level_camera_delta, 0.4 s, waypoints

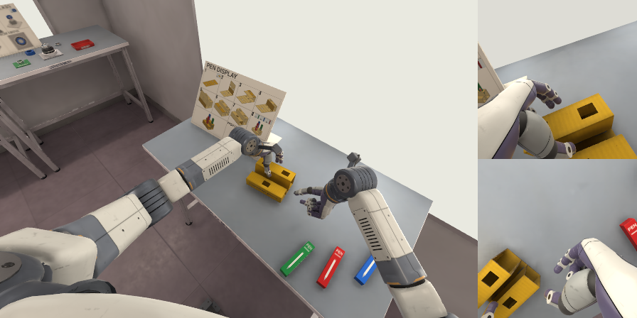R 204 620 374, -69 58 43, 53 81 -23, 17, tips 15 25 124, 15 69 125, 7 45 69, -10 41 61, -22 40 55. L 134 638 521, 26 95 -17, -55 0 -83, 65, tips 15 -6 124, 23 -86 125, 6 -86 125, -10 -41 60, -22 -40 55. Camera 1558, 0 75 66, 100 0 0

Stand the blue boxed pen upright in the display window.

R513468483500500500501t500499500i500500500m500499504r500498504l501499505 L500453500500500500499t500499500i500500500m500500500r500500505l500500504
